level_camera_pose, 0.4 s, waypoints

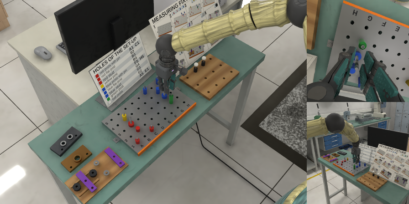R 27 1107 936, 0 100 0, -68 0 -74, 20. Camera 1212, -2 79 61, 100 3 0
R507777484500600500432500426020

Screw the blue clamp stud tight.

R507777484500600500439500421000
